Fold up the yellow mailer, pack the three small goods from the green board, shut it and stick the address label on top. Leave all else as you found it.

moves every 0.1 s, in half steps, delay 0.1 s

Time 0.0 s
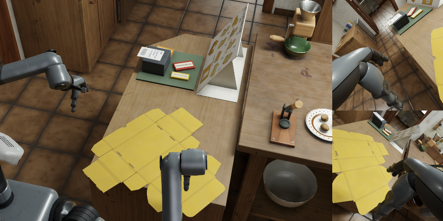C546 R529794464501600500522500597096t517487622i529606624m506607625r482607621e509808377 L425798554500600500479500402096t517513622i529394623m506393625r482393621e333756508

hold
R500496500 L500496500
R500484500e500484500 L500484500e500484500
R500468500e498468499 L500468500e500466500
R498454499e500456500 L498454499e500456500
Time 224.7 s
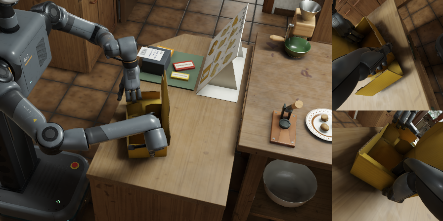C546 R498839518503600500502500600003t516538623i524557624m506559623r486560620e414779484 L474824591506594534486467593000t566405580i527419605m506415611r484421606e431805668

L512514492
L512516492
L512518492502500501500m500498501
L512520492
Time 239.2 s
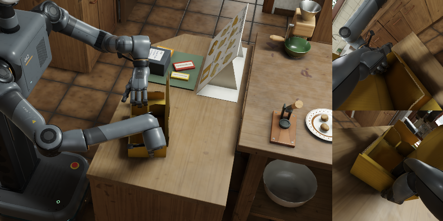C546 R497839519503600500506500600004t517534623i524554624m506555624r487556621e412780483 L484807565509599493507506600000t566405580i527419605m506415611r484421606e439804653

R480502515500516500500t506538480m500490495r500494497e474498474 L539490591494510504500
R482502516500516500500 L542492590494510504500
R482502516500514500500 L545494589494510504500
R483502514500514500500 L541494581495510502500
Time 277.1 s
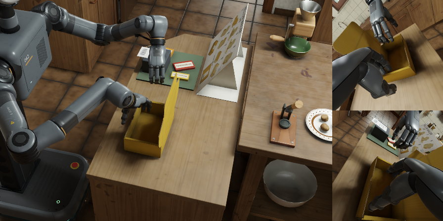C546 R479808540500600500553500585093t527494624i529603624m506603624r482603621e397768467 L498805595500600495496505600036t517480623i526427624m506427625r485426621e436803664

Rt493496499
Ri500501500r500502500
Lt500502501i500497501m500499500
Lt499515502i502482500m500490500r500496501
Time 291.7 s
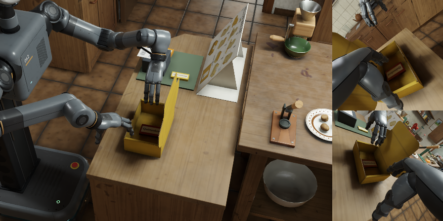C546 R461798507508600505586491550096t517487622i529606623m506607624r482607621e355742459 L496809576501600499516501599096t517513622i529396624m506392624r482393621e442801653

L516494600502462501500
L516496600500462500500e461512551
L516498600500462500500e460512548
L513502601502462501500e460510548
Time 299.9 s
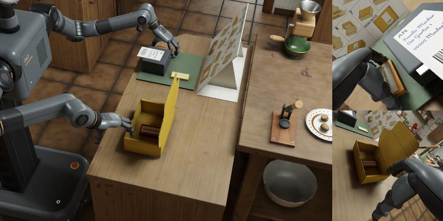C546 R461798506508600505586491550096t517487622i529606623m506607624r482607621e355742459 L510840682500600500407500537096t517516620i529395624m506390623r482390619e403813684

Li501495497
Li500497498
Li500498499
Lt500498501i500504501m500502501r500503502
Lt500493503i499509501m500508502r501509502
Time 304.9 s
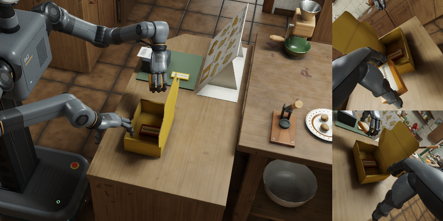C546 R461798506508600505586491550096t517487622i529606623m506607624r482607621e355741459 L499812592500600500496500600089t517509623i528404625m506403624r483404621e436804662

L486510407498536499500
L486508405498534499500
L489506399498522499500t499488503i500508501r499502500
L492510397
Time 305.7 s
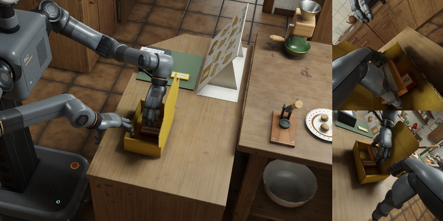C546 R461798506508600505586491550096t517487622i529606623m506607624r482607621e355741459 L496823552500600500524500597089t516509623i528404625m506403624r483404621e445799636

L501574503i500508501r499503500
L501540503t501488503i500508501r499503500
L499518502i500508501r499503500
L498508499i501508501r499503501
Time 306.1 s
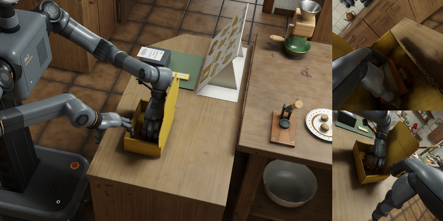C546 R461798507508600505586491550096t517487622i529606623m506607624r482607621e355741459 L496836551500600500523501597089t517509623i528404625m506403624r483404621e442803635

Li501508501r499503501
Li501508501r499503500
Lt500488503i501508501r499502500
Li501508501r499502500
L500500500t500491502i500506501m500503500r499502500
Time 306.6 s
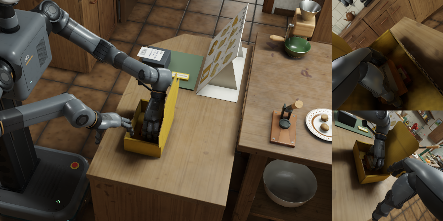C546 R461798506508600505586491550096t517487622i529606623m506607624r482607621e355741459 L496837551500600499523501597089t517509623i528404625m506403624r483404621e442804635

Lt500497501i500502500m500501500r500501500
Lt500501500i500499500m500499500r500499500
Lt500501500i500498500m500498500
L499498502t500501499i500498500m500498500r500498500
Lt500502499i500498500m500497500r500497500
Lt500505498i500496500m500493500r499493500
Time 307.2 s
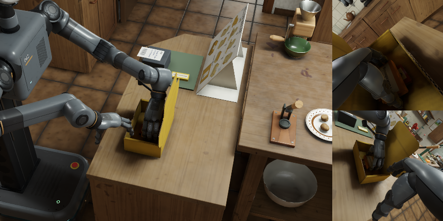C546 R461798506508600505586491550096t517487622i529606623m506607624r482607621e355741459 L496837551500600499523501597092t517510623i528402625m506402624r483403621e442804635

Lt500503499i501495500m500492500r499493500
Lt500501500i501495499m500495500r499494500
L500500500t500499501
hold
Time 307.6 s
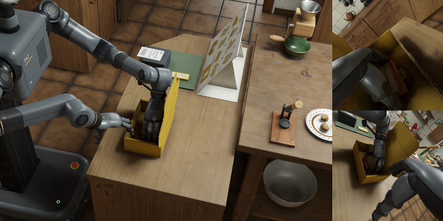C546 R461798506508600505586491550096t517487622i529606623m506607624r482607621e355741459 L496837551500600499523501597096t517514621i529396624m506394624r482395621e442804635

hold
hold
L500496500
L500488500
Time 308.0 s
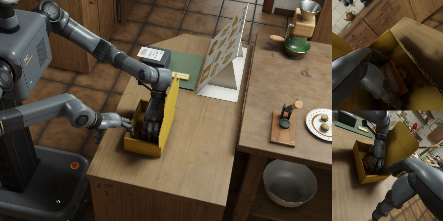C546 R461798506508600505586491550096t517487622i529606623m506607624r482607621e355741459 L496837551500600499523501597096t517513622i529395624m506394624r482393621e442804635

L500468500
L499446502
L492422509
L486406522
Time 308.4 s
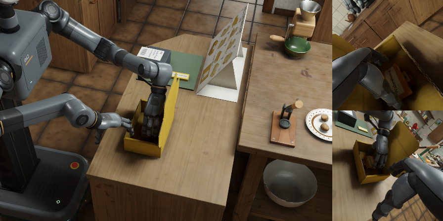C546 R461798506508600505586491550096t517487622i529606623m506607624r482607621e355741459 L495828552500600499523500597096t517513622i529395624m506394624r482393621e443802635

L489410545
L496426559
L499460543
L500486515
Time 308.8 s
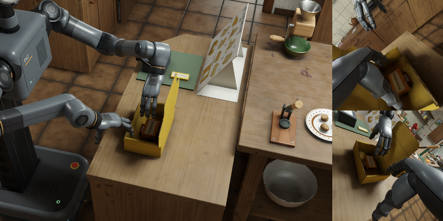C546 R461798506508600505586491550096t517487622i529606623m506607624r482607621e355741459 L494812560501600499523501597096t517513622i529395624m506394624r482393621e445799641

L500500500502500501500
hold
L501500509t500495501m500503500r500503500
L508494547t500490502i499506501m500509500r501509500
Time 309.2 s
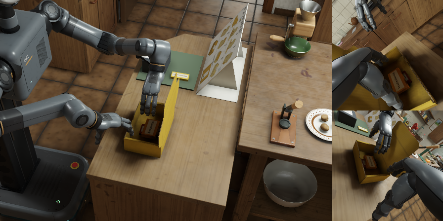C546 R461798506508600505586491550096t517487622i529606623m506607624r482607621e355741459 L494810562500600500523500597096t517513622i529395624m506394624r482393621e446798642

L515492587t500485501i499509501m500512500r501512500
L517492607t500489501i499509501m500512500r501512500
L518490610t500514496i499510500m500512500r501512500
L519492608t500518494i499512500m500506500r500505500e488490562
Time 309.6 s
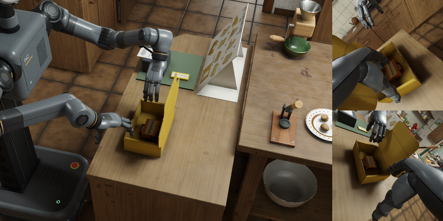C546 R461798507508600505586491550096t517487622i529606623m506607624r482607621e355741459 L496808580500600499523500597076t517498626i528405625m506408624r483408621e444799651

L522494605t500511497i499510500m500505500r500505500e489480565
L535496602t500495502i500505500m500504500r500504500e495476552
L547500599t500491503i500502500e500464546
L556504592t500491502e506456537
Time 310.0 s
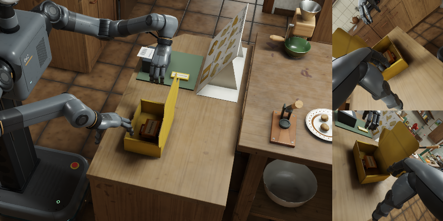C546 R461798507508600505586491550096t517487622i529606623m506607624r482607621e355741459 L503807603500600499523501597079t517511622i527416625m506415624r484415621e441796664

L562504588t500494501e514458519
L566508585t500492500e519462502
L567508583t500489500
L562518583t500490500
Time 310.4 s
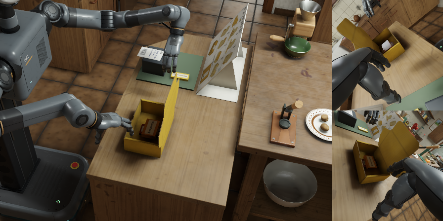C546 R461798506508600505586491550096t517487622i529606623m506607624r482607621e355742459 L516808623499600499523501597067t517500624i527416625m506416624r484416621e444787669

L557530581t499500500i500502500m500501500
L539542562t500497500i500504500m500502500
L520546539t500497500i500499500m500499500
L506532518t500495500i500501500m500501500
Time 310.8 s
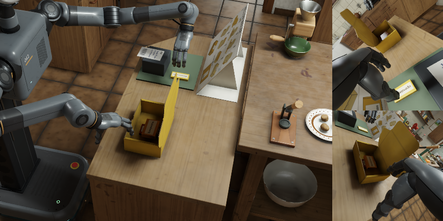C546 R461798507508600505586491550096t517487622i529606623m506607624r482607621e355741459 L526815638499600499523501597060t517494624i527419625m506417624r484416621e449779665

Lt500499500i500498500m500499500
Lt500499500
hold
L502508501
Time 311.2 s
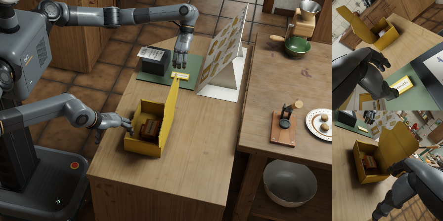C546 R461798506508600505586491550096t517487622i529606623m506607624r482607621e355741459 L526818639500600499523501597058t517491624i527417625m506416624r484416621e449779665

L504542502
L504576500
L503586497
L503574499501498498500
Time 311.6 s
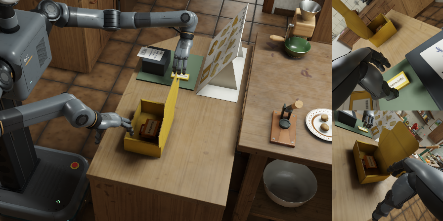C546 R461798506508600505586491550096t517487622i529606623m506607624r482607621e355741459 L527829640499600499523501597058t517491624i527417625m506416624r484416621e449781663

L500552500
L497532501
L500518500
L500510500
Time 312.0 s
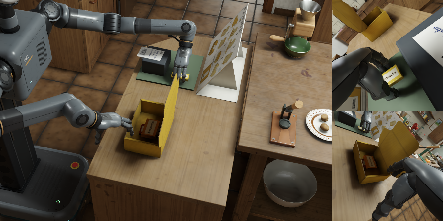C546 R461798506508600505586491550096t517487622i529606623m506607624r482607621e355741459 L527839639500600500522500598058t517491624i527417625m506416624r484416621e449784660

hold
hold
hold
Lt499498499
Li500503500m500503500r500503500
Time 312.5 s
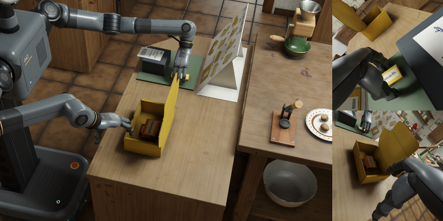C546 R461798506508600505586491550096t517487622i529606623m506607624r482607621e355741459 L527839639501600500522499598059t517491624i527416625m506416624r484416621e449784659

Lt500492500i499508500m500508500r501508500
Lt500487500i499512500m500512500r501512500
Lt500487500i499512500m500512500r501512500
Lt500488500i499512500m500507500r501507500
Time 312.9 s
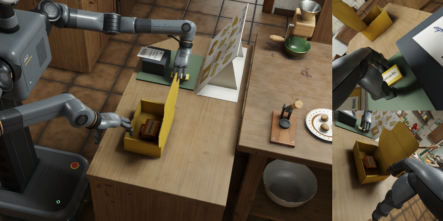C546 R461798506508600505586491550096t517487622i529606623m506607624r482607621e355741459 L527839639501600500522500598045t516486623i526424625m506426625r485425621e449784659

Lt501489500i499506500m500505500r500505500
Lt500502500i499506500m500500499r500504500
Lt501497499i500503499m500502499r500501500
Lt501491498i500505498m500503499r500502499
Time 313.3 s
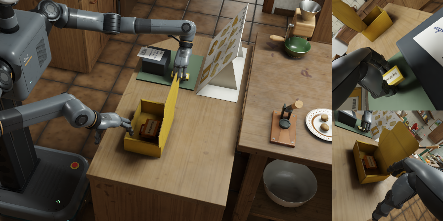C546 R461798506508600505586491550096t517487622i529606623m506607624r482607621e355741459 L527839639501600500522500598037t516483624i526429625m506429624r485431621e449784659

Lt501485498i500506498m500504499r500502499
Lt501486498
Lt501486498i499507499m500504499
hold
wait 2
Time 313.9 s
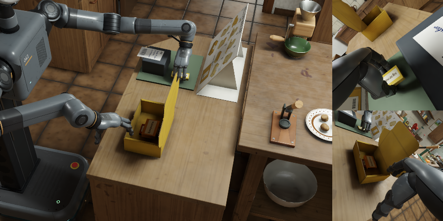C546 R461798506508600505586491550096t517487622i529606623m506607624r482607621e355741459 L527839639501600500522500598035t517482623i526430625m506431624r485431621e449784659

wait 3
L499508502
L499498502
L499484502
L500464500
L498452499
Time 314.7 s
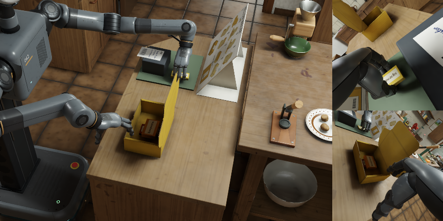C546 R461798506508600505586491550096t517487622i529606623m506607624r482607621e355742459 L527838640500600500522500598035t517482623i526430625m506431624r485431621e449784660

L498464499
hold
hold
hold
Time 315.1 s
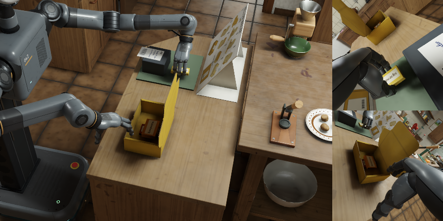C546 R461798506508600505586491550096t517487622i529606623m506607624r482607621e355741459 L527831639500600500522500598035t517482623i526430625m506431624r485431621e449783662

L500456500
L497412497
L485404480
L469424461e488502528
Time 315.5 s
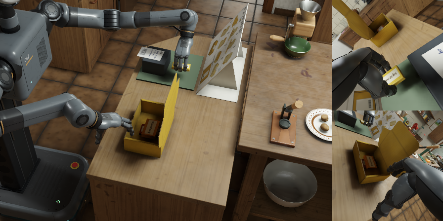C546 R461798507508600505586491550096t517487622i529606623m506607624r482607621e355741459 L527822639500600500522500598035t517482623i526430625m506431624r485431621e449781664

L456456440
L447482425
L442496416
L441498414
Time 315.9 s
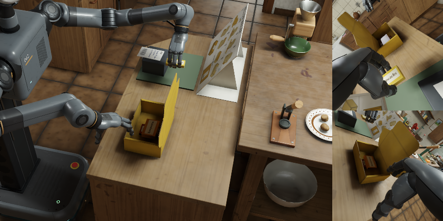C546 R461798507508600505586491550096t517487622i529606623m506607624r482607621e355741459 L519811627501600500522499598035t517482623i526430625m506431624r485431621e445785669

L441498414499502502500
L443498415t500486498m500505499
L449500411
L457504408497500501500
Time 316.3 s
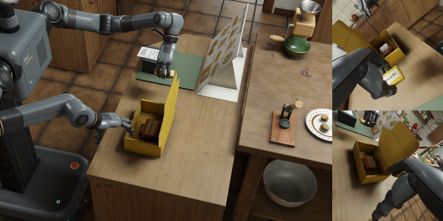C546 R461798506508600505586491550096t517487622i529606623m506607624r482607621e355741459 L506811608500600501523499597035t517482623i526430625m506431624r485431621e441792668

L467508405
L476510403
L482512401
L484512400
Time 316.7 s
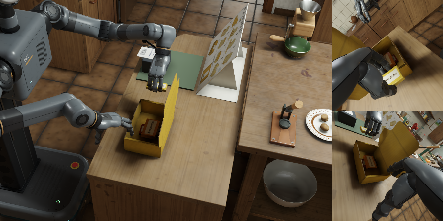C546 R461798507508600505586491550096t517487622i529606623m506607624r482607621e355741459 L499812587500600500523500597035t516482623i526430625m506431624r485431621e443796661

L487510399
L489508399
L490516402
L490530411
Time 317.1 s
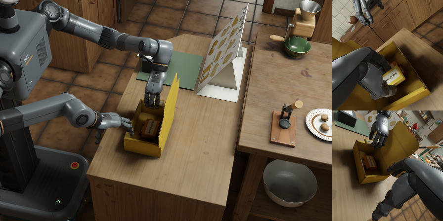C546 R461798506508600505586491550096t517487622i529606623m506607624r482607621e355741459 L496815565500600500523500597035t516482623i526430625m506431624r485431621e446796647

L495560441
L498582475
L500570496
L501540503
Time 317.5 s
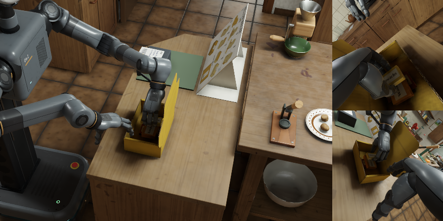C546 R461798506508600505586491550096t517487622i529606623m506607624r482607621e355741459 L494827551500600500523500597035t516482623i526430625m506431624r485431621e446798639

L499520502
L500510500
hold
hold
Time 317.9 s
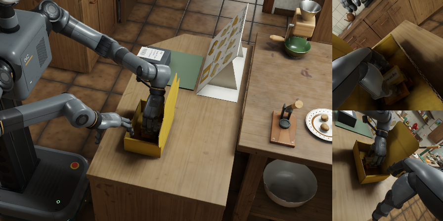C546 R461798506508600505586491550096t517487622i529606623m506607624r482607621e355741459 L495832552500600500523500597035t516482623i526430625m506431624r485431621e444800639

R509488510500506500500t500505501i499493501m500497500r500497500 Lt500490499i500505499m500504499r500501500
R518476519499512497500t500510501i499487501m500491500r501492500 Lt500497500i500502500m500501500
R523470523500514496500t500514502i499485501m500487501r501489500 Lt500501500i500499500m500499500r500499500
R521470522500514496500i499487500m500487500r501489500 Lt500501500i500499500m500499500r500499500
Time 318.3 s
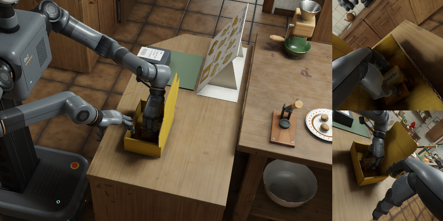C546 R462796508508600505588491547096t517489622i529601624m506605624r482605621e356743459 L495833552500600500523500597036t516483623i526430625m506431624r485431621e444800639

R521472522502514496500i499488500m500488500r501489500 L500498500t500502500i500498500m500498500r500498500
R521472522502514496500i499488500m500488500r501489500 L500490500t500502500i500498500m500497500r500497500
R521472522500514496500t499503498i499488500m500488500r501489500 L500468500t500505500i501493500m500493500r499493500
R520470524499514497500t499507499i499488500m500488500r501488500 L499446502t500503500m500493500r499493500
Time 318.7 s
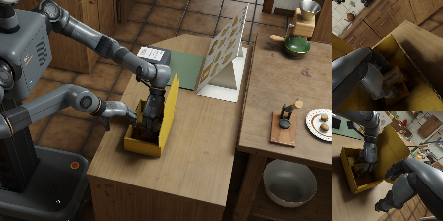C546 R467789513511599504592488536065t517503625i527582625m506587625r484588621e362747458 L495832552500600500523500597041t516485624i526428625m506428625r485429621e445800639

R520470524501514498500t500509499i500495500m500488500r501488500 L493422510t501500500
R521472522500512496500t500511500i500496500m500495500r501489500 L492410525499500502500t501498500
R520472524500512496500t500511500m500495500r500494500 L496422540498494506500r500499500
R518472523500512496500t500511500r500497500 L502444546497486507500
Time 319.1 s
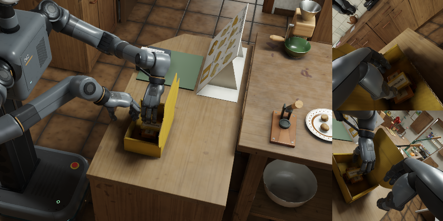C546 R472783518514599503595486527044t517512624i526572625m506573625r485573621e370751458 L494816554500600499523501597049t517487624i526421625m506421625r485422621e447796641

R512484514501508498500t500503500i500497500m500497500 L504470532497490507500t500499500
Rt500501500i500499500m500499500 L503490512
Rt500501500
R499500497t501508499i500497499m500498499
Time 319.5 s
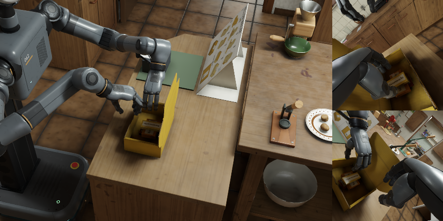C546 R475779521515599502597485521033t517520624i525569625m506570625r485570621e375753458 L494809561496600497516504599048t517485624i526421625m506421625r485421621e447795645

Rt500503500i500501500m500500499
Rm500501500
R499498502 L499500502
R499498502m500500501
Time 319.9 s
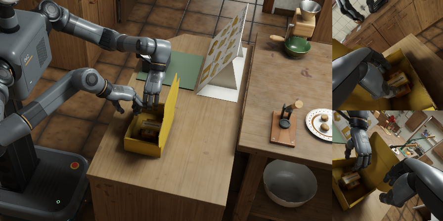C546 R475779521515599502597484521029t517524624i526569625m506570624r485570621e375753458 L494809560496600497516503599048t517485624i526421625m506421625r485421621e447795645

hold
hold
hold
R509488510499506497500 L506494522495486507500t500499500i500501500m500501500r500503500
